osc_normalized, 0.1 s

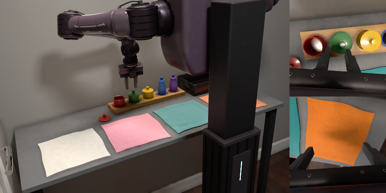R 260 -342 154, 0 5 -100, 22 -97 -5, 110. L 471 115 117, 25 -5 -97, -20 -98 0, 32. Base. Camera -757 625 646, 83 -39 -41, -45 -89 -7

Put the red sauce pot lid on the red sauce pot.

[0.000, 0.000, 0.000, 0.000, 0.000, 0.000, -1.00, -0.040, 0.114, 0.010, 0.000, 0.004, 0.017, 0.42, 0.000, 0.000, 0.000]
